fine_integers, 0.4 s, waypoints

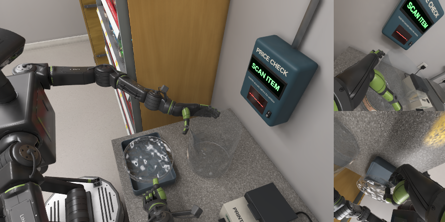R 424 -339 104, 9 100 -2, 0 -2 -100, 9, tips 17 28 109, 18 60 109, 6 45 63, -10 43 56, -22 42 51. L 661 -223 173, 25 -93 -26, -97 -26 0, 96, tips 15 36 106, 21 -130 107, 4 -130 108, -12 -131 105, -31 -125 83. Camera 337 -715 835, 23 66 -71, 94 -33 0
42434,-33916,10404,-15872,739,-700,908,1734,2815,10886,1784,5997,10924,637,4451,6320,-1022,4281,5620,-2196,4196,5114,66087,-22297,17335,16164,-12413,12380,9600,1486,3639,10648,2136,-13014,10694,362,-13029,10807,-1247,-13058,10491,-3102,-12495,8321

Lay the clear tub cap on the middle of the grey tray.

42515,-33793,9494,-16153,723,-669,0,1694,4232,9735,2216,4195,9806,639,4456,6315,-1059,4231,5593,-2158,4195,5104,66076,-22312,17316,16161,-12416,12380,9600,1497,3608,10673,2106,-12951,10719,361,-13032,10799,-1253,-12987,10468,-3088,-12474,8412
